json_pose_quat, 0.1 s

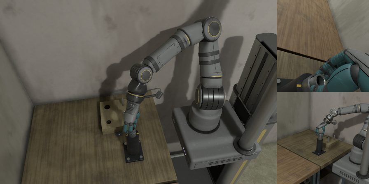R 392 84 986, 0 1 -100, 59 81 1, 16, tips 13 23 105, 18 52 106, 3 51 105. Camera 448 609 1724, -11 -69 -71, -99 17 -1
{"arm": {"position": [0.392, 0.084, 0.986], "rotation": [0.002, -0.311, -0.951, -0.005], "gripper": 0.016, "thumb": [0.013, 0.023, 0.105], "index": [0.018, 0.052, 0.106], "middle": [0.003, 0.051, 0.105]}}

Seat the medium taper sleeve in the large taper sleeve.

{"arm": {"gripper": 0.002}}
